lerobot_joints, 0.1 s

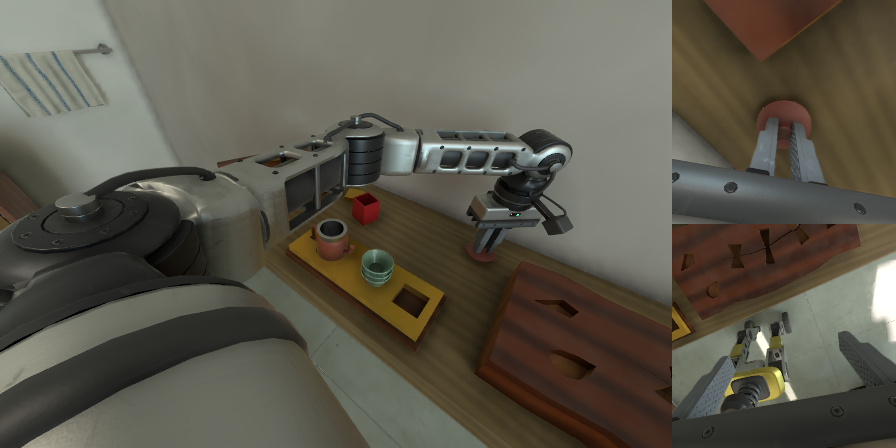R joints -12 139 47 97 143 -104 41, 328 -236 378, 0 0 -100, 0 -100 0, 110. L joints 83 21 -85 63 -97 89 -86, 563 136 28, 0 0 -100, -79 61 0, 14. Torso joints 481. Base. Head 50 41. Camera 94 65 402, 48 58 -66, 77 -64 0
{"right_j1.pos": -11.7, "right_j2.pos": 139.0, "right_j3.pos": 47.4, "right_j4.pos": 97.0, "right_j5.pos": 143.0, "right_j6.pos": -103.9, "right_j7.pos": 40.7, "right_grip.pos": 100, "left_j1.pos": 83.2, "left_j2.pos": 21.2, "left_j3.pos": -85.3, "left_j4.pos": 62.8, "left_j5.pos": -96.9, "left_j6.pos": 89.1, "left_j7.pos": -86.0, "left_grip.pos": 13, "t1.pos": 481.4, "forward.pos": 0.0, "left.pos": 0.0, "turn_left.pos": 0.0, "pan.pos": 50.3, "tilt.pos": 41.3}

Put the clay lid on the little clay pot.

{"right_j1.pos": -11.7, "right_j2.pos": 139.0, "right_j3.pos": 47.4, "right_j4.pos": 97.1, "right_j5.pos": 143.0, "right_j6.pos": -103.9, "right_j7.pos": 40.7, "right_grip.pos": 100, "left_j1.pos": 83.9, "left_j2.pos": 21.4, "left_j3.pos": -85.0, "left_j4.pos": 63.2, "left_j5.pos": -96.5, "left_j6.pos": 89.8, "left_j7.pos": -85.8, "left_grip.pos": 0, "t1.pos": 481.5, "forward.pos": 0.0, "left.pos": 0.0, "turn_left.pos": 0.0, "pan.pos": 50.3, "tilt.pos": 41.2}
